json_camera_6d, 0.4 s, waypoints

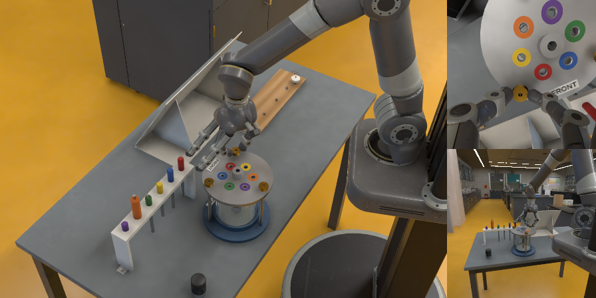R 33 -3 1689, 0 69 73, -88 34 -33, 20, tips 0 -25 176, 30 125 156, 0 19 177, -30 126 155. Base. Camera 1431, 0 -69 -73
{"arm": {"position": [0.033, -0.003, 1.689], "rotation": [0.471, 0.643, -0.604, -0.882, 0.340, -0.326], "gripper": 0.020, "thumb": [0.000, -0.025, 0.176], "index": [0.030, 0.125, 0.156], "middle": [0.000, 0.019, 0.177], "ring": [-0.030, 0.126, 0.155]}, "base": [0.000, 0.000, 0.000]}

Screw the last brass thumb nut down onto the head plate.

{"arm": {"position": [0.033, -0.004, 1.689], "rotation": [-0.314, 0.691, -0.651, -0.950, -0.230, 0.214], "gripper": 0.006, "thumb": [0.000, -0.012, 0.172], "index": [0.030, 0.127, 0.155], "middle": [0.000, 0.005, 0.172], "ring": [-0.030, 0.126, 0.155]}, "base": [0.000, 0.000, 0.000]}
